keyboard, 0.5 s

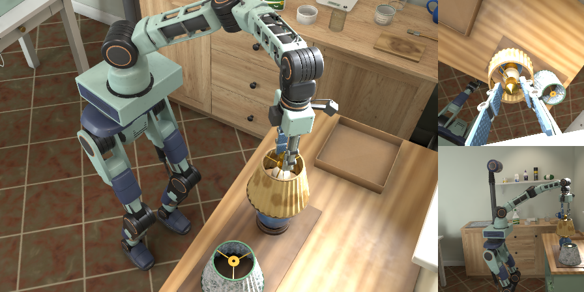R 164 862 704, -1 100 -1, 23 -1 -97, 42. Base. Camera 1174, 0 76 65, 100 0 0

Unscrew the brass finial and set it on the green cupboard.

> e58
